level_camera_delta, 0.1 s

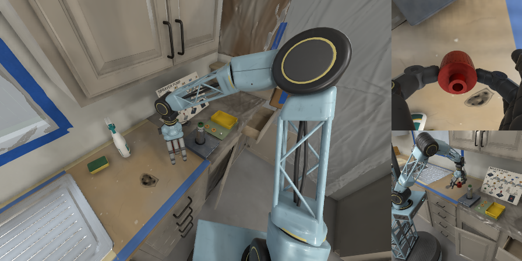R -118 612 505, 0 100 0, 34 0 -94, 48, tips 0 -36 161, 30 94 176, 0 35 163, -30 94 176. Base. Head 10 44. Camera 1640, 0 70 72, 100 0 0

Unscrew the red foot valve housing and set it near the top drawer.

R499546499500500501485t500510497i500500500m500484494r500500500 B500500500
